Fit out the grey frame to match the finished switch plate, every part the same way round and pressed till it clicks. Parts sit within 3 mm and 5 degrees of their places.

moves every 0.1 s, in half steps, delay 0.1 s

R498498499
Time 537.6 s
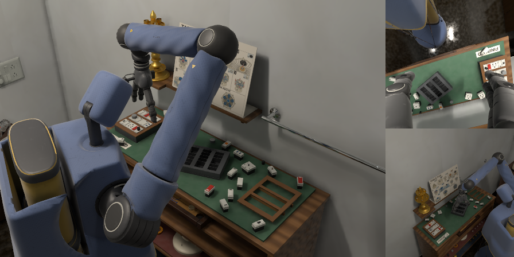C535 R448732626500600501456499590152t500408677i515590678m485590678e514628537

R498496499
R498492499e502494501
R497486501e502488501
R497480501e502482501
R497474498e502476501
R497466498e502468501
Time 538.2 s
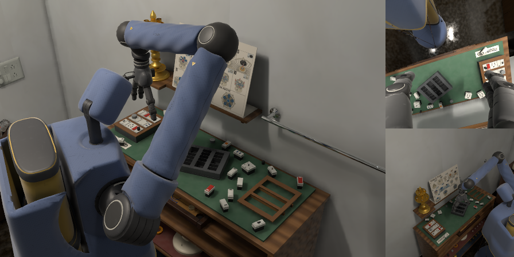C535 R448729626500600501456499590152t500408677i515590678m485590678e514626537

R498460499e502464501
R497456501e501460498
R497450501e499458497
R498450499e499458497
R498454499e501460498
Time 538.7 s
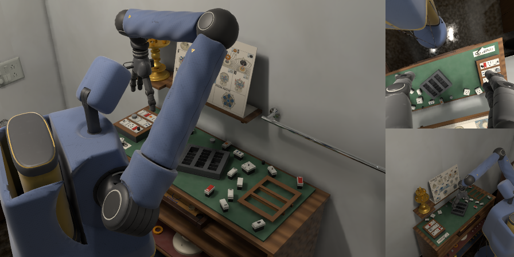C535 R448718626500600501456499590152t500408677i515590678m485590678e514615536

R498460499e502462501
R498460499e503462502
R497456501e502460501
R497458501e502462501
R497460498e502462501
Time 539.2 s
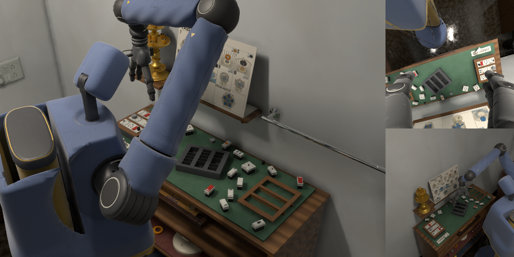C535 R448706626500600501456499590152t500408677i515590678m485590678e514603536

R497462498e503462502
R498458499e502460501
R498458499e502462501
R498458499e503462499
R497458501e503460499
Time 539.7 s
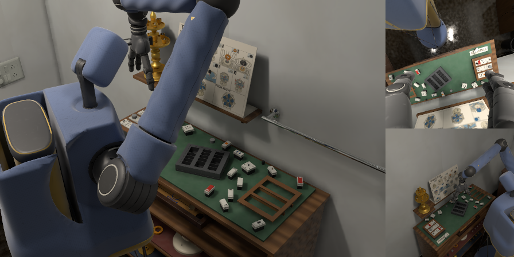C535 R448694626500600501456499590152t500408677i515590678m485590678e514590536

R497458501e502460501
R498456499e502460501
R497456498e503460499
R497458498e502462501
R498460499e502462501
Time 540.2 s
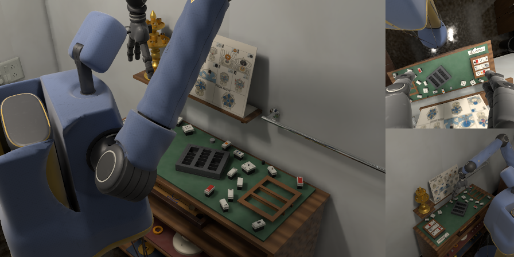C535 R448682626500600501456499590152t500408677i515590678m485590678e514579536

R497462501e502462501
R497458501e502460501
R498456499e502460501
R497454498e503460499
R497458498e502462501
